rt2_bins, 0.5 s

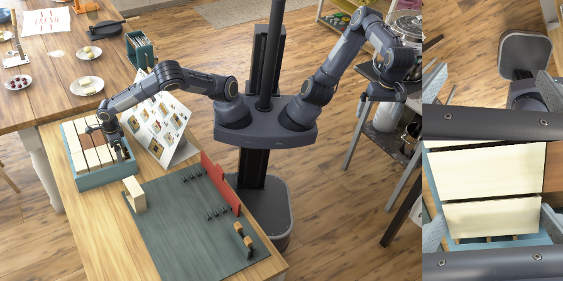R 249 -648 112, 0 0 -100, -89 -46 0, 110. L 363 329 456, 0 0 -100, 0 -100 0, 110. Base. Camera 1408 -217 1314, -72 -1 -70, -4 100 2

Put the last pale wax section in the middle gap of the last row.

0 179 157 159 125 132 135 0 128 128 128 128 128 128 0 128 128 128
